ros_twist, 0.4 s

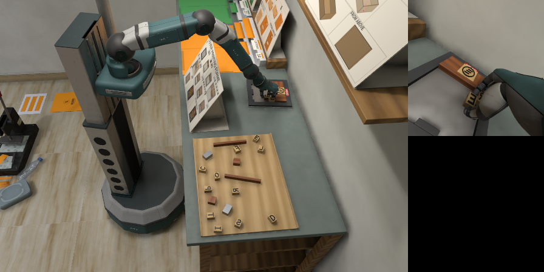R 698 247 31, -2 18 -98, 100 10 0, 21, tips 15 22 124, 16 70 124, 6 45 63. Base. Camera 556 -1000 1172, -10 63 -77, 99 16 0

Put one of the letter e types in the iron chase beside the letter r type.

twist: {linear: {x: -0.016, y: -0.001, z: 0.046}, angular: {x: -0.06, y: 0.03, z: 0.07}}
gripper: {position: 0.021}
thumb: {thumb_x: 0.000, thumb_y: 0.000, thumb_z: 0.000}
index: {index_x: 0.000, index_y: 0.000, index_z: 0.002}
middle: {middle_x: 0.000, middle_y: -0.002, middle_z: 0.014}
cmd_vel: {linear: {x: 0.000, y: 0.000}, angular: {z: 0.000}}
